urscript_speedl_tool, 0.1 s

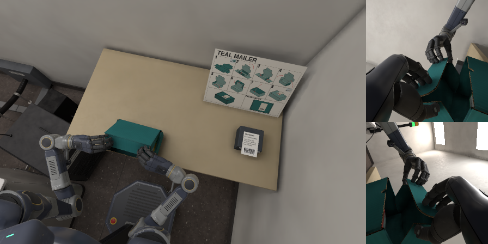R -161 890 150, -49 48 73, -77 -62 -11, 41, tips 15 16 124, 20 70 125, 4 75 125, -12 74 121, -27 71 109. L -333 889 199, 80 48 36, -60 63 50, 40, tips 15 -16 124, 21 -68 125, 4 -74 125, -12 -73 122, -28 -68 109. Base. Camera 1883, 0 95 32, 100 0 0

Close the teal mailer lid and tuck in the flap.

speedl(in_tool([0.000, 0.000, 0.000, 0.00, 0.00, 0.00]), a=5) # right
rq_move(149) # right
set_thumb([0.000, -0.012, 0.001]) # right
set_index([0.000, 0.000, 0.000]) # right
set_middle([0.000, 0.000, 0.000]) # right
set_ring([0.000, 0.000, 0.000]) # right
set_little([0.000, 0.000, 0.000]) # right
speedl(in_tool([0.000, 0.000, 0.000, 0.00, 0.00, 0.00]), a=5) # left
rq_move(154) # left
set_thumb([0.010, 0.010, 0.001]) # left
set_index([0.000, -0.015, -0.004]) # left
set_middle([0.000, 0.000, 0.000]) # left
set_ring([0.000, 0.000, 0.000]) # left
set_little([0.000, 0.000, 0.000]) # left
set_base([0.000, 0.000, 0.00])
